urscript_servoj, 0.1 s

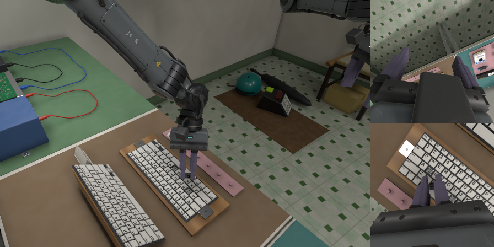R joints 19 58 -92 98 8 -58 -56, 268 -369 39, 35 -31 -89, -66 -75 0, 15. L joints 14 -8 -29 91 19 -104 63, 462 9 248, 1 -10 -100, 77 -63 7, 94. Torso joints 674. Base. Camera 595 -657 569, -59 50 -63, 63 77 2
servoj([0.3272, 1.0059, -1.6121, 1.7136, 0.1322, -1.0189, -0.9708]) # right
rq_move(214) # right
servoj([0.2364, -0.1363, -0.5140, 1.5870, 0.3305, -1.8155, 1.0961]) # left
rq_move(0) # left
set_torso([0.674])
set_base([0.000, 0.000, 0.0000])

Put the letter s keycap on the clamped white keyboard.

servoj([0.2809, 0.9767, -1.5021, 1.6884, 0.0443, -1.0903, -0.8348]) # right
rq_move(224) # right
set_base([0.000, 0.000, -0.0001])
